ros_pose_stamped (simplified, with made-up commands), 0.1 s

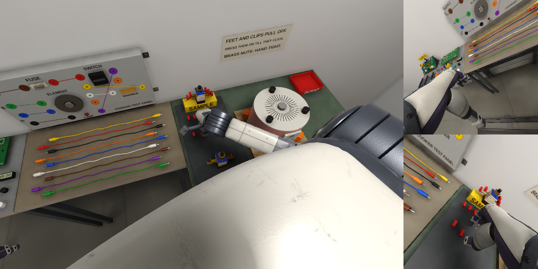R 444 -270 846, 0 1 -100, 95 -30 0, 14, tips 15 26 125, 15 67 125, 6 43 74, -10 40 66, -21 39 60. L 319 380 932, 0 0 -100, -100 0 0, 96, tips 15 12 123, 21 -106 124, 4 -106 125, -13 -107 122, -28 -104 102. Base. Head -34 60. Camera 105 -37 1526, 41 -28 -87, -56 -83 0
right_pose: {position: {x: 0.4438, y: -0.2697, z: 0.8462}, orientation: {x: -0.807, y: -0.591, z: -0.003, w: 0.003}}
right_gripper: {position: 0.0141}
right_thumb: {thumb_x: 0.0149, thumb_y: 0.0259, thumb_z: 0.1247}
right_index: {index_x: 0.0152, index_y: 0.0669, index_z: 0.1252}
right_middle: {middle_x: 0.0064, middle_y: 0.0433, middle_z: 0.0739}
right_ring: {ring_x: -0.0097, ring_y: 0.0402, ring_z: 0.0662}
right_little: {little_x: -0.0214, little_y: 0.0393, little_z: 0.0598}
left_pose: {position: {x: 0.3187, y: 0.3795, z: 0.9322}, orientation: {x: 0.707, y: -0.707, z: 0.000, w: 0.000}}
left_gripper: {position: 0.0960}
left_thumb: {thumb_x: 0.0151, thumb_y: 0.0120, thumb_z: 0.1231}
left_index: {index_x: 0.0211, index_y: -0.1057, index_z: 0.1242}
left_middle: {middle_x: 0.0040, middle_y: -0.1062, middle_z: 0.1253}
left_ring: {ring_x: -0.0125, ring_y: -0.1069, ring_z: 0.1215}
left_little: {little_x: -0.0281, little_y: -0.1044, little_z: 0.1022}
base: {forward: 0.0000, left: 0.0000, turn_left: 0.000}
head: {pan: -0.594, tilt: 1.052}

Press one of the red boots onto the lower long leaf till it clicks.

right_pose: {position: {x: 0.4437, y: -0.2695, z: 0.8393}, orientation: {x: -0.807, y: -0.591, z: -0.004, w: 0.003}}
right_gripper: {position: 0.0136}
right_thumb: {thumb_x: 0.0152, thumb_y: 0.0260, thumb_z: 0.1244}
right_index: {index_x: 0.0153, index_y: 0.0669, index_z: 0.1250}
right_middle: {middle_x: 0.0066, middle_y: 0.0440, middle_z: 0.0736}
right_ring: {ring_x: -0.0098, ring_y: 0.0403, ring_z: 0.0657}
right_little: {little_x: -0.0209, little_y: 0.0393, little_z: 0.0590}
left_pose: {position: {x: 0.3190, y: 0.3797, z: 0.9319}, orientation: {x: 0.707, y: -0.707, z: 0.000, w: 0.000}}
base: {forward: -0.0001, left: -0.0001, turn_left: 0.000}
head: {pan: -0.596, tilt: 1.050}
